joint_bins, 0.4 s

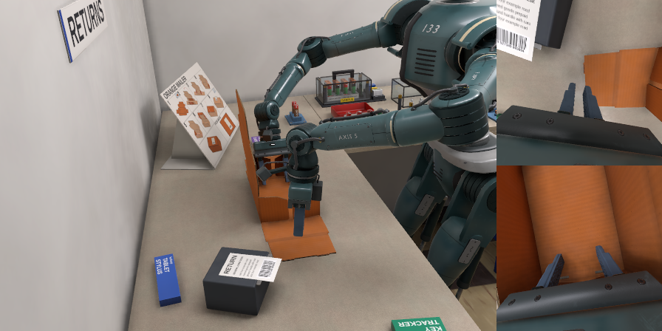R joints 75 30 -104 77 103 -49 -53, 505 -81 18, -1 42 -91, 100 3 1, 61. L joints 84 52 -100 90 79 -73 25, 510 308 91, 10 6 -99, -27 -96 -9, 16. Torso joints 447. Base. Camera 674 1203 681, -6 -90 -43, -99 11 -8

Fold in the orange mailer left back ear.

128 128 128 128 128 128 128 140 113 127 134 100 149 131 146 37 128 128 128 128
